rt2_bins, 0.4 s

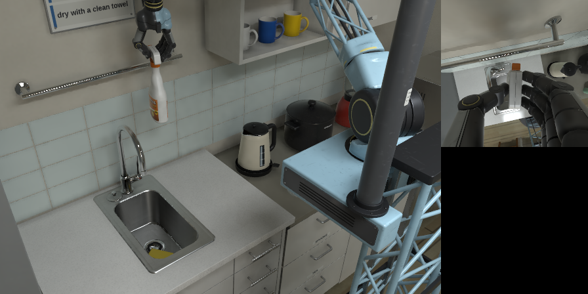R 836 218 1526, 29 -8 -95, -25 -97 0, 18, tips 0 -20 175, 30 21 178, 0 21 178, -30 21 178. Camera -418 879 2040, 67 -51 -55, -61 -80 0

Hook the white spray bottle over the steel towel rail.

0 155 133 136 129 127 166 250 128 128 128 128 128 128 128 128 128 128 128 128
